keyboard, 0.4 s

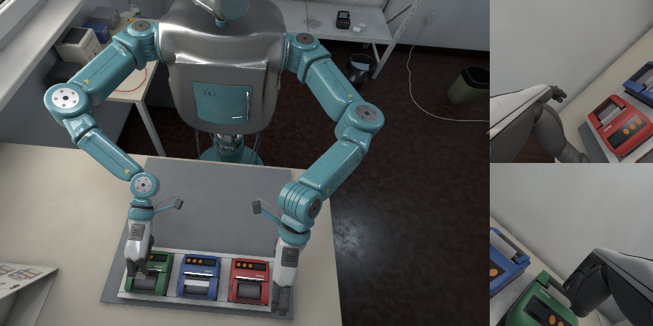R -235 726 110, -4 87 -50, -8 -50 -86, 0, tips 21 44 81, 17 47 124, 6 44 75. L 103 667 93, -2 100 -4, 9 4 100, 96, tips 15 28 113, 21 -122 113, 4 -122 115. Base. Camera 830, 3 85 52, 100 -4 0

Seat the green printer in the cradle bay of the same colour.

R> d66 r7 s7
